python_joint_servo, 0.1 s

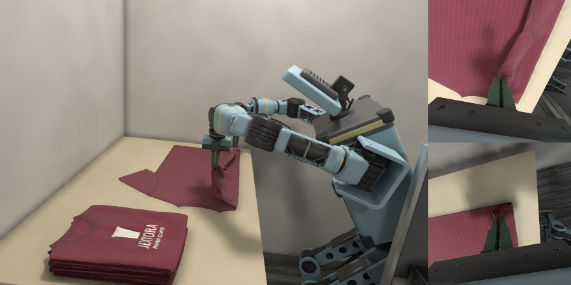R joints 132 58 -106 80 -84 84 -78, 574 -437 55, 1 0 -100, -99 -15 0, 4. L joints 139 14 -105 75 -71 84 -23, 584 63 122, 0 0 -100, -99 -16 0, 3. Torso joints 333. Base. Camera 352 1255 617, 19 -93 -31, -97 -23 9
right.servo_j([2.307, 1.010, -1.845, 1.396, -1.463, 1.462, -1.358])
right.gripper.move(0.004)
left.servo_j([2.427, 0.249, -1.841, 1.308, -1.244, 1.464, -0.410])
left.gripper.move(0.003)
torso.move(0.333)
base.move(0.000, 0.000, 0.000)

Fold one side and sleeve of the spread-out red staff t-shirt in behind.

right.servo_j([2.296, 1.010, -1.845, 1.389, -1.464, 1.447, -1.354])
right.gripper.move(0.006)
left.servo_j([2.389, 0.223, -1.847, 1.237, -1.262, 1.449, -0.462])
left.gripper.move(0.001)
